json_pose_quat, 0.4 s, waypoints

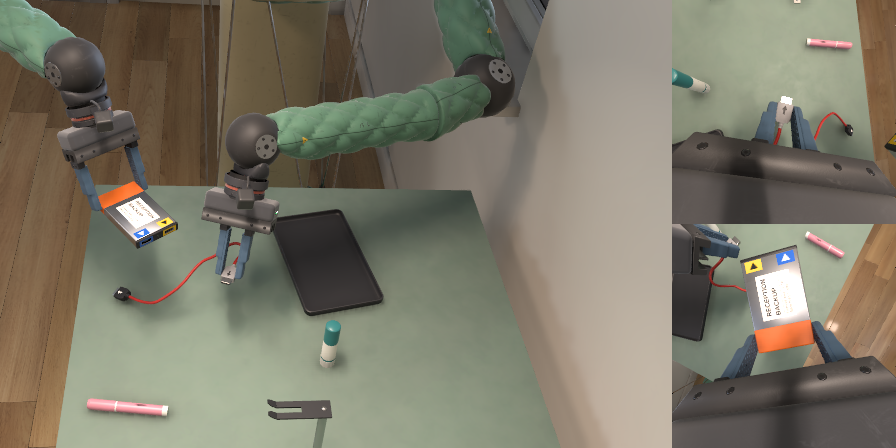R 730 -407 1010, 40 24 -88, 52 -86 0, 75. L 854 -240 944, 47 -21 -86, -41 -91 0, 21. Camera 1766 -380 1909, -70 23 -68, 21 97 12
{"right": {"position": [0.730, -0.407, 1.010], "rotation": [0.065, -0.935, -0.260, -0.234], "gripper": 0.075}, "left": {"position": [0.854, -0.240, 0.944], "rotation": [0.054, 0.942, -0.201, 0.262], "gripper": 0.021}}

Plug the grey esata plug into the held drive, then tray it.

{"right": {"position": [0.763, -0.425, 1.033], "rotation": [0.095, -0.893, -0.377, -0.226], "gripper": 0.065}, "left": {"position": [0.856, -0.251, 0.982], "rotation": [0.106, 0.885, -0.380, 0.247], "gripper": 0.000}}
